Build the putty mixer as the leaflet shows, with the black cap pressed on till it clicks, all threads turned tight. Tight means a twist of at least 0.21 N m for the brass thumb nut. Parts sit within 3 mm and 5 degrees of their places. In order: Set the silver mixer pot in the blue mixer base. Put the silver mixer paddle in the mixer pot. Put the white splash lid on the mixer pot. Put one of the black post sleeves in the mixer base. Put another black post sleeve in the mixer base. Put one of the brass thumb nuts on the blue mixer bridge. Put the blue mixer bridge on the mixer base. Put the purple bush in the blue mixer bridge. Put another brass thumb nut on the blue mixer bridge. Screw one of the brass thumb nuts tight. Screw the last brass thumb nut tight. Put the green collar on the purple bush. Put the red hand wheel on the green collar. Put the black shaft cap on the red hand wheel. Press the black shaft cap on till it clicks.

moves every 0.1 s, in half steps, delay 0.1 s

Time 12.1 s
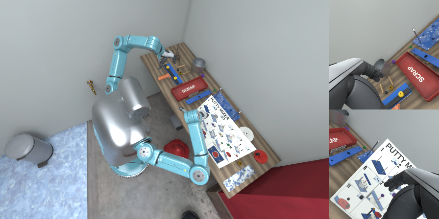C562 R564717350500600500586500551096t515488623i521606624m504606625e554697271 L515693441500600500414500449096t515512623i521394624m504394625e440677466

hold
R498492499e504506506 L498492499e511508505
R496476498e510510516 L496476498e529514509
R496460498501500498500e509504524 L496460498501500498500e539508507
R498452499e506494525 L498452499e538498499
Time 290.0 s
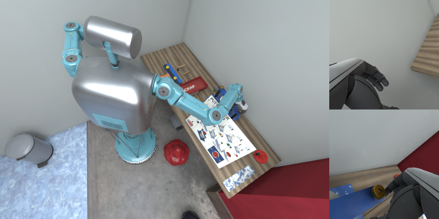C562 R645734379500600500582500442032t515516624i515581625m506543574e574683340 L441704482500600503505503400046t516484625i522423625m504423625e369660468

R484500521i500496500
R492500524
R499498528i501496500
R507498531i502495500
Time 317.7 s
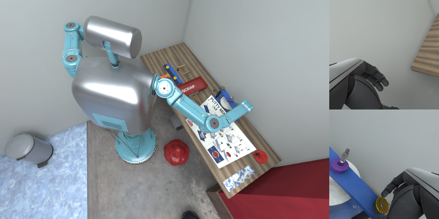C562 R652735377499600503588499547029t513517624i516579626m506543569e569680328 L441704482500600503505503400046t516484625i522423625m504423625e369660468

Rt501501500
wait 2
Rm500500501
hold
R500492500
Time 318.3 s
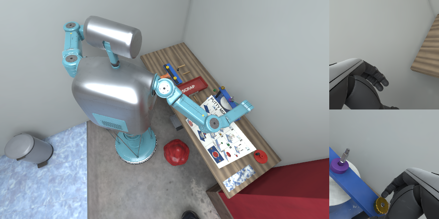C562 R652735377499600503588499547028t515517624i515576626m506543574e569680328 L441704482500600503505503400046t516484625i522423625m504423625e369660468

R500474500500504500500e497504499
R496452508500506500500e497504499
R491438522499512498500e502496499
R485434541497516499500
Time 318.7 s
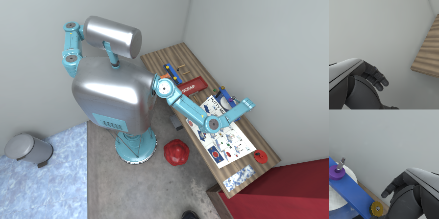C562 R651728378500600503590499544028t515517624i515576626m506543574e568680328 L441704482500600503505503400046t516484625i522423625m504423625e369660468

R477444561497522499500
R472458576499528498500
R470474583499532496500
R471484579499530496500
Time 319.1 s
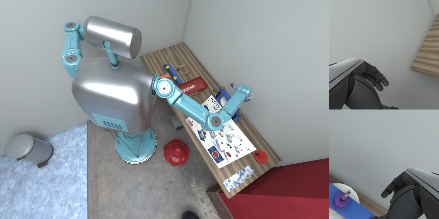C562 R646717391502600502596498529028t515517624i515576626m506543574e571677330 L441704482500600503505503400046t516484625i522423625m504423625e369660468

R475492566499526498500
R482498549500520500500
R492500524
R498500507
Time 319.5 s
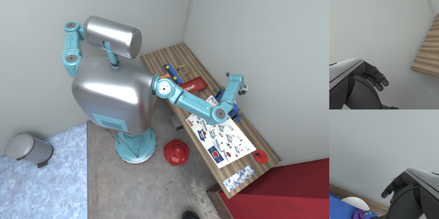C562 R642716403503600500599497512028t515517624i515576626m506543574e576673338 L441704482500600503505503400046t516484625i522423625m504423625e369660468

R500500500
hold
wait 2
Re497518503
Re495534508
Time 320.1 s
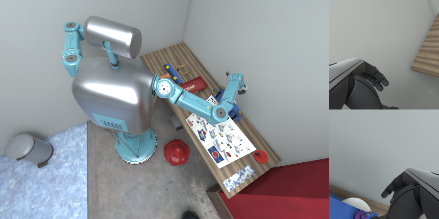C562 R642716404503600500599497512028t515517624i515576626m506543574e576672338 L441704482500600503505503400046t516484625i522423625m504423625e369660468

Re491542510
Re492538513
Re490540514
Re491538516
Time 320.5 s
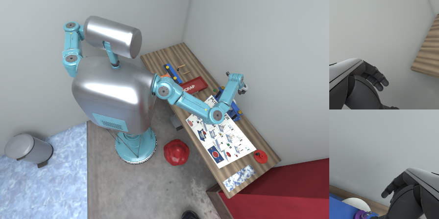C562 R642716404503600501599497512028t515517624i515576626m506543574e575680340 L441704482500600503505503400046t516484625i522423625m504423625e369660468

hold
hold
hold
R493502522500504500500
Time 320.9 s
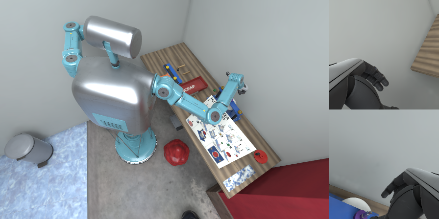C562 R642716404503600500599497512028t515517624i515576626m506543574e574685342 L441704482500600503505503400046t516484625i522423625m504423625e369660468

R487506545500508500500
R480508569500512500500
R475514579500516500500
R477518578500516500500
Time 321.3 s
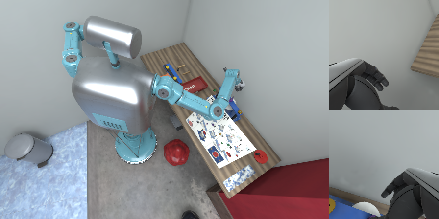C562 R639717414503600500600497506028t515517624i515576626m506543574e577681347 L441704482500600503505503400046t516484625i522423625m504423625e369660468

R480522569500514500500e517480560
R483530564501514502500e504520569
R479540571501514502500
R477550578500512500500
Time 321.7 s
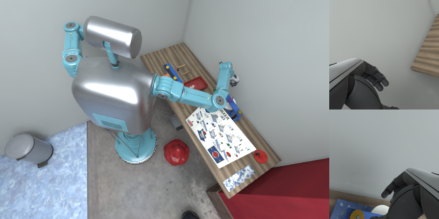C562 R635723428502600499600498494028t515517624i515576626m506543574e580678360 L441704482500600503505503400046t516484625i522423625m504423625e369660468

R477560576500512500500
R481568564502510499500
R485576552501508497500
R489584540499506498500
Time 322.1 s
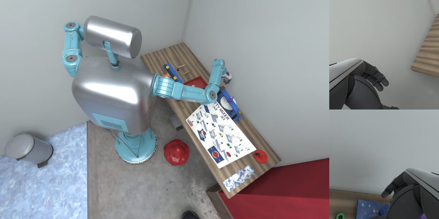C562 R630736443502600499599498486028t515517624i515576626m506543574e575689377 L441704482500600503505503400046t516484625i522423625m504423625e369660468

R492586531500504500500
R495578521
R498562511
R499542504
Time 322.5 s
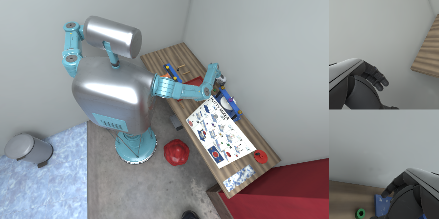C562 R629752448502600499599498484028t515517624i515576626m506543574e569696388 L441704482500600503505503400046t516484625i522423625m504423625e369660468

R501520502
hold
R500498500500502500500
hold
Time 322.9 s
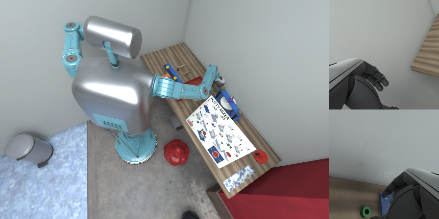C562 R629756449502600499599497484028t515517624i515576626m506543574e567697390 L441704482500600503505503400046t516484625i522423625m504423625e369660468

hold
R502518499t500502500i500497500
R503536497501500497500t500504499i500495499
R503550497t502516497i502483496m500500498
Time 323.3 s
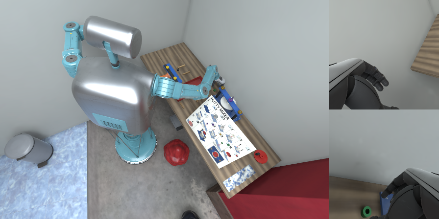C562 R629758449502600499598497483026t515518624i515575626m506543574e567697390 L441704482500600503505503400046t516484625i522423625m504423625e369660468

R501552497t500502500i500497500m500501500
R501544502t501512498i501489498m500500498
R500536500t499494502i499508502m500500501
R500520500
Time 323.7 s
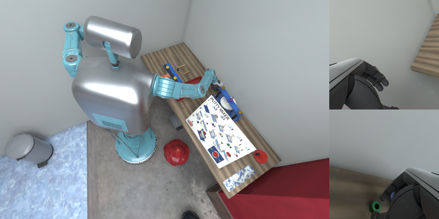C562 R630768449503600500598497483011t516528623i516564624m506543573e564699394 L441704482500600503505503400046t516484625i522423625m504423625e369660468

hold
Rt500496500
Rt500497500
hold
Rt500505500i500494500
